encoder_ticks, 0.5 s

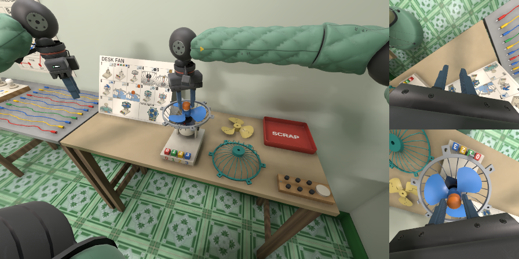R joints 104 5 -92 99 -77 87 -126, 617 254 185, 0 0 -100, -63 78 0, 38. L joints 133 100 -106 125 100 -114 -12, 459 604 247, 0 0 -100, 65 76 0, 28. Torso joints 521. Camera 138 37 509, 71 27 -65, 36 -93 0
3227,2104,998,3169,1168,3035,616,38,3557,3181,839,3471,3181,746,1911,28,521

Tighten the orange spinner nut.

3215,2104,1010,3167,1159,3047,380,0,3556,3181,838,3471,3180,747,1911,28,522
